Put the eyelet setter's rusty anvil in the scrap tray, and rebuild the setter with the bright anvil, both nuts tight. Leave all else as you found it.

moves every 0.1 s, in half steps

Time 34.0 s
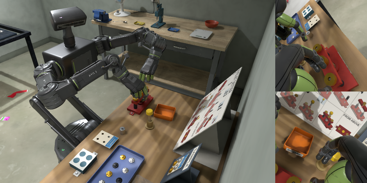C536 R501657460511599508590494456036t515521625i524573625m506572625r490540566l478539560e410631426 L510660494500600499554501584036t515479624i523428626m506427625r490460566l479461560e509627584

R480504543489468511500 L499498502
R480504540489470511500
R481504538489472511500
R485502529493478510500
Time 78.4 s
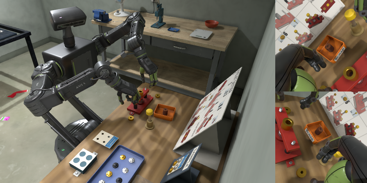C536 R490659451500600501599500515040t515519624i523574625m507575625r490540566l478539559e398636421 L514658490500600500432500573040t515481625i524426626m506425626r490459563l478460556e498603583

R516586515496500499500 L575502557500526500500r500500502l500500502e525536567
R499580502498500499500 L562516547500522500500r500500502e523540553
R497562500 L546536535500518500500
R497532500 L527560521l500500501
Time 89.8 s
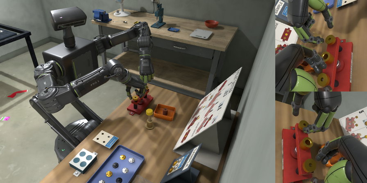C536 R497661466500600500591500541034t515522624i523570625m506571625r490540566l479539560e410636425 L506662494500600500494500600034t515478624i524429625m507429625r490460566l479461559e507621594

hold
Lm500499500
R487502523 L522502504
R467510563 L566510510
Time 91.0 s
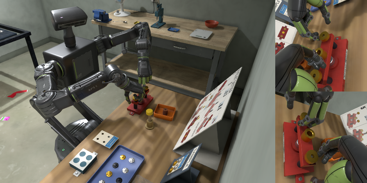C536 R495666463500600501591500541039t515522624i525580626m506572625r490540566l479539560e407639423 L504667497500600499494501600039t515478624i523427626m506420626r490460566l479461559e508622597

R500472556i499492499 L544474486i500501500
R477494586m500501500e510482507 L584498499i500498500m500501500
R464514570i500500501 L579518515
R465522529i500502500 L536522522i500499500
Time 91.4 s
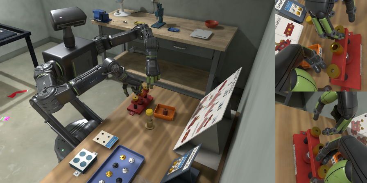C536 R493663474500600500591500541033t515522624i523569625m506571625r490540566l479539560e409636425 L515664495500600500494500600033t515478624i524429625m507430625r490460566l479461559e509625595

R483518482i500502500 L486516515m500499500
R510506450 L446504501
R525498434 L428496495e493478502
R526496417m498495499 L410496496
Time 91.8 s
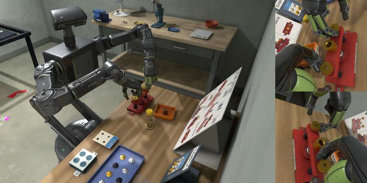C536 R494666469500600501591499542041t515522624i524575626m508580627r490540566l479539560e407638423 L511667497501600498493502600042t515478624i523417626m506425626r490460566l479461559e508624597

R514488445m498489498 L435488496i501514499
R510474500i498489499m499497499 L487474487m501512498
R500474556i500493499 L544474486i500501500m500506499
R477494586i500495499m500501500e510482507 L584498499i500498500m500501500
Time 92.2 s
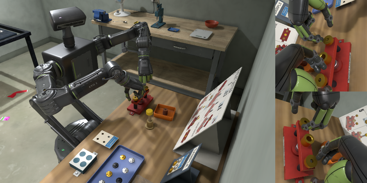C536 R495662467500600501591500541034t515522624i523571625m506571625r490540566l479539560e409637425 L507663494500600500494500600033t515478624i524430625m507429625r490460566l479461559e508622594

R465514572i500500501 L577516514
R465522529i500502501m501501501 L536524522
R483518482 L485516516m500499500
R509506449 L448504503e496488509
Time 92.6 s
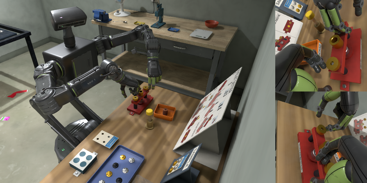C536 R490666474500600500591500541034t515522624i523571626m507572625r490540566l479539560e406637423 L516667498500600500494500600034t515478624i523428625m507429625r490460566l479461559e509627597

R525496434 L428496495e493476500
R526496419m498494499 L410496496
R514488445m497489497 L435488496i501514499
R510472500i498489499m499496499 L487472487m501513498
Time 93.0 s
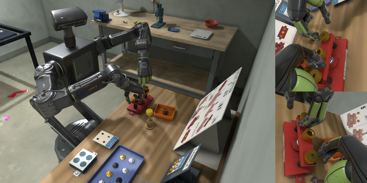C536 R495666462500600501591500541039t515522624i525579626m507572626r490540566l479539560e407638423 L504667497500600499494501600039t515478624i524427625m506420627r490460566l479461559e508622597

R500474556i499492498m499500500 L544474486i500501500
R477496586m500501500 L584498499m500501500
R464514570i500501500m500501500e494494498 L577518514i500498500
R467522527e482504491 L536524522
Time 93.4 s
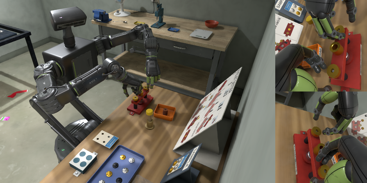C536 R492664475500600500591500541033t515522624i523569625m506571625r490540566l479539560e409636425 L516665496500600500494500600034t515478624i524429625m507429625r490460566l479461559e509625595

R483516482e480510490 L485516516m500499500
R509506452e489508494 L446504501
R525498434e497508498 L428496495
R526496417 L410496496
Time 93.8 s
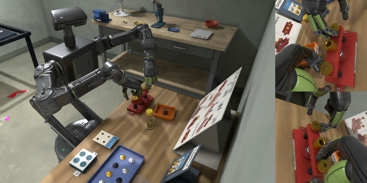C536 R494666469500600501591499542041t515522624i524575626m508580627r490540566l479539560e407638423 L510667497501600499493502600042t515478624i522417626m506425626r490460566l479461559e508625597

R514488445m498489498 L435488496i501514499e494478495
R509472502i498489499m500497499 L485472486i501507500m501513498
R512470534i500493499 L521468483i500501500m500507499
R509484524m500501500 Lm500501500
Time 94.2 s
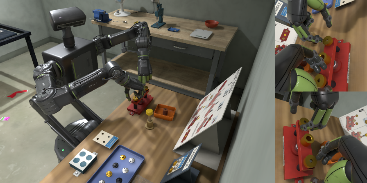C536 R496662465500600500591500541034t515522624i523570625m506571625r490540566l479539560e409636425 L505663494500600500494500600033t515478624i524430625m506430625r490460566l479461559e507621594

Ri501500500m500501501 Li500498500m500499500
Ri500502500
L496496499m500499500
hold
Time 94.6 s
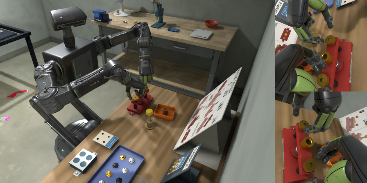C536 R497662466500600500591500541034t515522624i524571625m506572626r490540566l479539560e410636425 L506663494500600500494500600034t515478624i524428625m506429625r490460566l479461559e508621594

Ri500501501
L498498499
hold
hold
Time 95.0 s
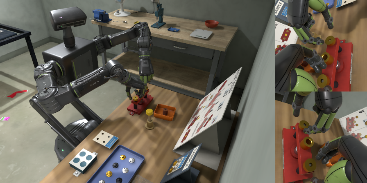C536 R497662466500600500591500541035t515522624i524572626m506572626r490540566l479539560e410636425 L506663494500600500494500600034t515478624i524428625m506429625r490460566l479461559e508621594

hold
R477506543 L544506508
R460514575 L582514515
R460520552 L561522522
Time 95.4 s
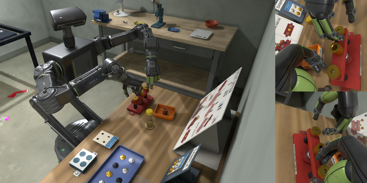C536 R492664476500600500591500541035t515522624i524572626m506572626r490540566l479539560e409636425 L516665495500600500494500600034t515478624i524428625m506429625r490460566l479461559e509625594

R472520507 L516522522
R495512471 L477512510
R517500455 L456500499
R532494469e514496505 L451496495e494482501
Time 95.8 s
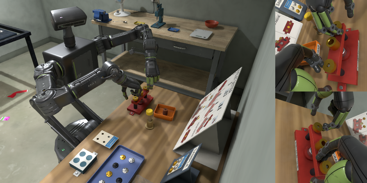C536 R492666472500600501591499542038t515522624i524572626m508578627r490540566l479539560e407638423 L514667498501600499493501600037t515478624i522423626m506429625r490460566l479461559e509626597

R531494486m498493498 L446498491i501506499
R516496499m498492498 L464494485i501512499
R507500500 L480492480i500511499
R504502498m500499500 L494494485i501504499m500505499
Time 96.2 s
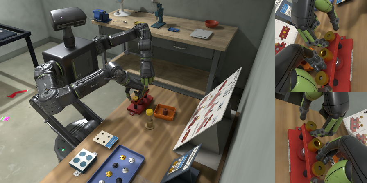C536 R496666470500600500591500541034t515522624i524572626m506570625r490540566l479539560e410637425 L507666493500600500494500600034t515478624i524431625m506428625r490460566l479461559e508623594

Rm501501500 Li500499500
Lm500501500
Lm500499500
R499498502500496500500 L499496502500498500500
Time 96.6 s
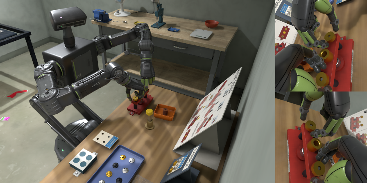C536 R497667470500600500591500541035t515522624i524572626m507571625r490540566l479539560e410638425 L507667493500600500494500600034t515478624i523429625m506429625r490460566l479461559e508623593

R499498502500484500500 L504500501500484500500i500499500
R499498502500466500500 L513504500500464497500
R499498502500442500500 L508504499500442497500
R498498499500424500500 L502498501498424499500
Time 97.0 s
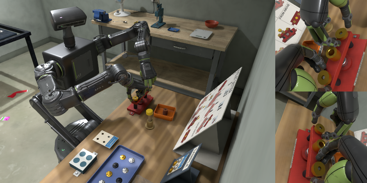C536 R497667470500600500573500568035t515522624i524572626m507571625r490540566l479539560e413640426 L509668493500600500462500593035t515478624i523428625m506428625r490460566l479461559e507620593

R498498499501414498500 L497496500498412499500e477444465
R500498500501404498500 L497494500498402499500
R499498502500410500500t500509500i500489499m500492500 L497494500498412499500t500491500i500509500m500509500
R498498506500442500500t500511500i500488500m500502501 L497496500500444497500t500489500i500511500m500512500e480472454
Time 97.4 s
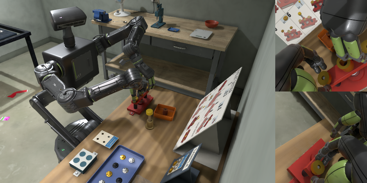C536 R497666469500600501518499598025t515527624i524568626m506566625r490540566l479539560e426643434 L509668493500600500414500552026t515474624i524433625m506433625r490460566l479461559e502609583

R495498506499476502500t500503500i500498499m501501500 L499496502501476498500t500495500i500505500m500505500
R493500502497500500500t501505498i499497498m500499499r500500499l500500499 L498498503500500500500t501491497i499500499m500501498r500500499l500500499
R496500502497520500500t502516495i498492497m500492497r500500497l501500497 L496500502500524500500t502480493i499505497m500506495r500500497l501500497
R499500502499544502500t503519493i499491497m500490496 L499500502502558501500t503474490i498511496m499511494
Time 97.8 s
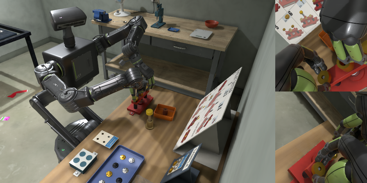C536 R497667470500600501523499597023t514528624i523565625m507567625r490540564l479539558e426643435 L509668493500600500419500558022t516471623i524434625m506433624r490460564l479461557e501608582

R499500502499560502500t503518494r500500497l501501497 L502500501502584501500t502477491r500500497l501499497e523538555
R500500500497566500500t505520493i499492498m498490496r500500497 L502500501502590501500t502476492i498513497m500513496r500500497
R503500500498566499500t507523492i498492498m497488495r500500497l500500498 L500500500499590502500t500476492i499513496r500500497l500500498
R502500501499564502500m498485494r500500497l500500498e461484478 L500500500499590502500r500500497l500500498
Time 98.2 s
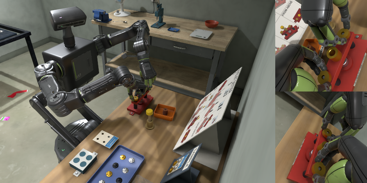C536 R497667470500600500565499576021t514529623i524565625m506566624r490540560l479540555e417644428 L509667493500600500472500596021t517471624i524435625m506435624r490460560l479460554e506618592

R499500502499564502500t505525492i498488497m500484495l500500498 L497500500502590501500t499475491m500511496l500500498e527584498
R499500502500566500500t505525491m500485495r500501497l500501498 L497502500502592501500i498511497r500499497l500499498e525590474
R500500500500570500500 L497502500500596503500
R498500499500578500500 L497502500502596501500
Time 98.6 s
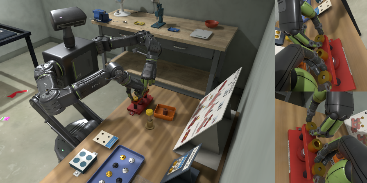C536 R497667470500600501594500535021t512529623i524563625m507566625r490541557l479541552e411639425 L510667493500600500539500592021t519471624i523435625m505435624r490459557l479459552e511634588

R498500499499586502500t508526491i498491497m499485494r499501499l500501498 L496502499502594501500t497475491i499512496r499499499l500499499
R498500499499576502500 L494500501502578501500
R498500499498558499500t511526491r500501499 L493500502502558501500
R498500499498534499500 L493500502502534501500t494475491i498513496m501509496r500498499
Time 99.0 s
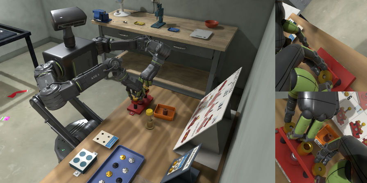C536 R497667470501600500599499488020t509529623i525562625m506566625r490542556l478541551e412633427 L510667493500600499578501563020t521471624i524434625m505437624r490458557l478458551e510638575

Rt514526490m499484493r500502499
Lt492475490
hold
Rt513521493i498493498m499487495 Lt495480493i499511497m501507497
R497498498t505508498i499497499m500495498 L493498502501504498500t497492498i500504499m500503499
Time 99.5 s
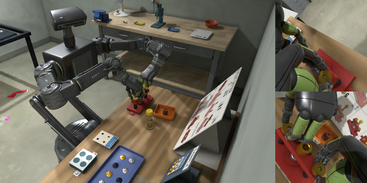C536 R497667470501600500599499485020t509529623i525563625m506566625r490543556l478542551e412632427 L510667493499600499579501561020t521471624i523434625m505437624r490457556l478458551e510638573

R497496498t500499500i500501500m500501500 L493496502t500501500i500499500m500499500
R497494498t500497500i500503500m500503500 L493494502t500503500i500497500m500497500
R498490499t500495500i500504500m500504500e500490503 L493490502503502500500t499504500i500495500m500495500
R497470500t503494501i499506500m500505500r500498504l500499501e501480506 L493472502t499503500e496480492
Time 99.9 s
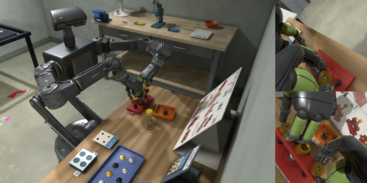C536 R497666470501600500599499485028t509526623i525567625m507570625r490543556l478542551e412631427 L510667493499600499580501560027t521474624i524431625m505434624r490457556l478458551e510638573

R499452502t504495501i499507500r500499504l500498505 L498454503t499504500i500499500m500495500r500501501l500500501e493472492
R502452494504506498500t504493501i499509500m500506500r500498506l500499504 L501460508498492503500t497503500i500499500m501496500r500502503e498482509
R505466486509512494500t503494500r500499504l501498503 L501476511492484507500t496502500m501497501r500503504l501502505
R511480476514520491500t502496500r500500503l501499504 L506488515488476509500t496501500r500501506l500501503
